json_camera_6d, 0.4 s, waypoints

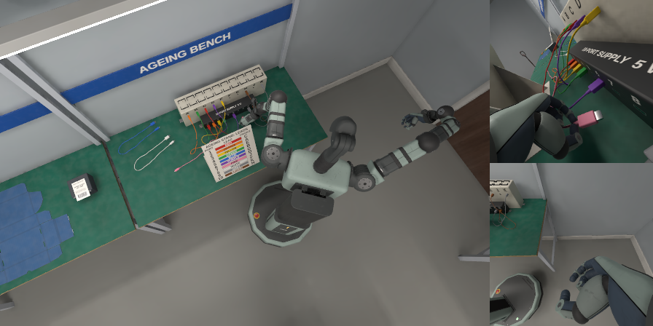R 834 -193 1517, -57 63 53, 1 -64 77, 10, tips 15 24 91, 14 56 92, 5 36 62, -8 34 55. L -7 -258 1852, -15 18 97, 83 -51 22, 0, tips 12 -31 90, 17 -43 92, 5 -38 53, -8 -37 48. Base. Camera 2523, 2 -30 -95
{"right": {"position": [0.834, -0.193, 1.517], "rotation": [-0.824, -0.442, -0.355, 0.010, -0.637, 0.771], "gripper": 0.010, "thumb": [0.015, 0.024, 0.091], "index": [0.014, 0.056, 0.092], "middle": [0.005, 0.036, 0.062], "ring": [-0.008, 0.034, 0.055]}, "left": {"position": [-0.007, -0.258, 1.852], "rotation": [-0.535, -0.842, 0.071, 0.832, -0.510, 0.219], "gripper": 0.000, "thumb": [0.012, -0.031, 0.090], "index": [0.017, -0.043, 0.092], "middle": [0.005, -0.038, 0.053], "ring": [-0.008, -0.037, 0.048]}, "base": [0.000, 0.000, 0.000]}

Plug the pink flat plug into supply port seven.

{"right": {"position": [0.834, -0.193, 1.517], "rotation": [-0.826, -0.439, -0.352, 0.012, -0.640, 0.768], "gripper": 0.010, "thumb": [0.015, 0.024, 0.091], "index": [0.015, 0.056, 0.092], "middle": [0.005, 0.036, 0.062], "ring": [-0.008, 0.034, 0.055]}, "left": {"position": [-0.009, -0.260, 1.852], "rotation": [-0.550, -0.833, 0.065, 0.823, -0.526, 0.215], "gripper": 0.000, "thumb": [0.015, -0.036, 0.088], "index": [0.017, -0.037, 0.088], "middle": [0.005, -0.038, 0.054], "ring": [-0.008, -0.036, 0.047]}, "base": [0.000, 0.000, 0.000]}
